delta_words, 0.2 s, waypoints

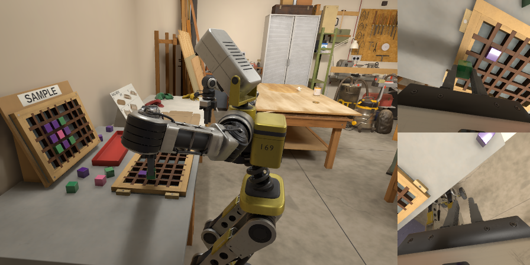R 62 405 1281, 1 100 0, 48 0 88, 23. L -158 446 797, -1 100 0, -8 0 100, 31. Base. Camera 536, 1 35 94, 100 -3 0

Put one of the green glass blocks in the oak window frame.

R right 0 tipaway 0 L right 30 down 6 away 46 tipaway 1 cw 6 close 10 B500500500
